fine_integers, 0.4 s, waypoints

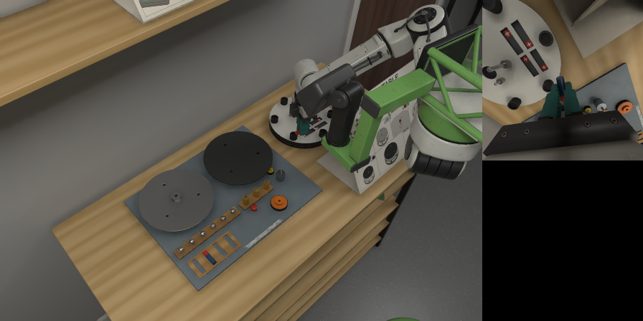R 772 -10 104, -7 1 -100, -97 21 7, 13. Base. Camera 49 665 1120, 55 -32 -77, -52 -85 -1
77234,-1031,10441,19337,-24061,-778,1284,0,0,0

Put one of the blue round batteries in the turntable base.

80189,-10798,10118,21608,-21588,-992,0,-1,-2,-1
